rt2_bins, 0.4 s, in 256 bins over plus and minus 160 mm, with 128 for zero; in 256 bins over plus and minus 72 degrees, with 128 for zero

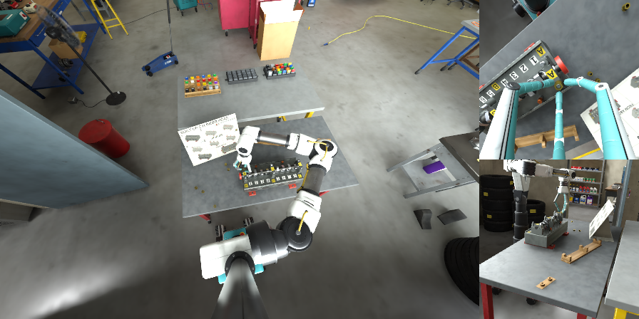R 452 -142 184, 0 0 -100, 93 38 0, 25, tips 0 -18 199, 16 10 200, -16 10 200. Base. Camera 45 -23 1139, 45 -10 -89, -23 -97 0

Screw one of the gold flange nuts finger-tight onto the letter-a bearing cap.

0 127 128 128 128 128 130 237 128 134 128 122 125 128 133 125 128 128 128 128
